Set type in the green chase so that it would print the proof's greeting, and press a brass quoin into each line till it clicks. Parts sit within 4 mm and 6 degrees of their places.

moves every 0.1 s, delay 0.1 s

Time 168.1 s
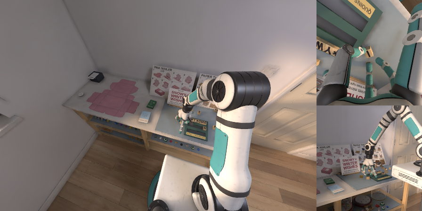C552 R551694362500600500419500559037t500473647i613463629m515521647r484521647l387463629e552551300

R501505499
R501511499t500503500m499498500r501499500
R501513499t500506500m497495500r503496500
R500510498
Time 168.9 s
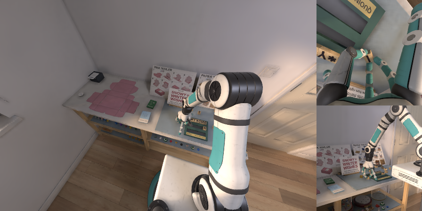C552 R551700362500600500419500559025t500480648i613463629m511515648r487518648l387463629e552553303

Rt500507496i494502505r504494496l507503506
Rt500508497i494502505m497496498r505492497l507503506
R500498499t500507497i494502505m497497498l506502505
R500493499t500506497i494502505m497498499r504493497l506502505
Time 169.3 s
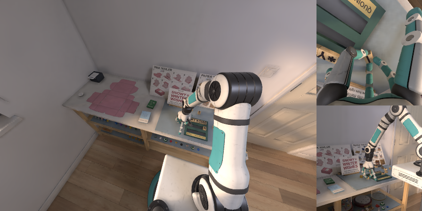C552 R551700362500600500419500559024t500481647i607465634m511514646r487518647l394466635e552554303

R501488498i494502504l506502505
R506481497500503500500i494502504m497499499l506502504
R513476496499509500500i494502504l501500501
R527478492497519500500t500505498i494502504
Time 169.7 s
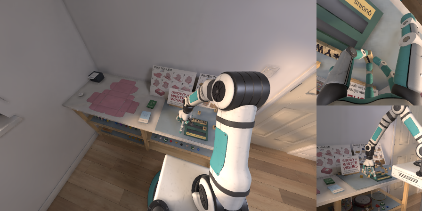C552 R552694361500600500422500562024t500481647i600467639m511514646r487518648l400468640e553551300

R541484488495528500500r504493496l501500500
R552492484494535500500i498501501m498499499l501500500
R556498483494539499500
R554503483494538498500m498500499l502501501
